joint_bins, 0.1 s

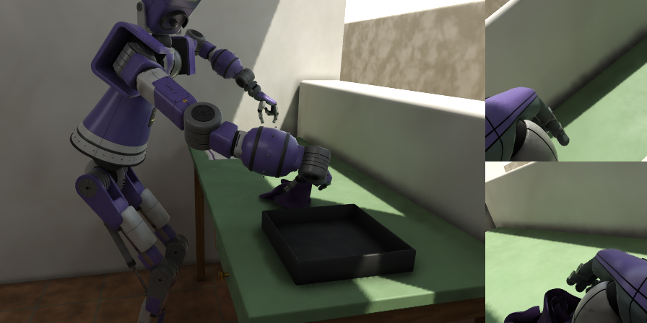R joints 78 36 -48 39 117 -81 -40, 552 -215 866, -43 58 -69, 77 63 5, 96, tips 15 -12 123, 21 106 124, 4 106 125, -12 107 122. L joints 26 108 -30 113 57 -27 59, 440 464 941, 3 1 -100, -98 -21 -3, 23, tips 15 -20 124, 15 -73 125, 6 -43 74, -10 -41 66. Torso joints 439. Base. Camera 461 -1277 1230, -8 96 -27, 100 8 1

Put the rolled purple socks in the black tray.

127 129 122 132 133 133 127 255 128 128 128 128 128 128 128 128 128 128 128 128 128 128 128 128 128 128 128 62 128 128 128 128 128 128 128 128 128 128 128 128 128 128 128 128
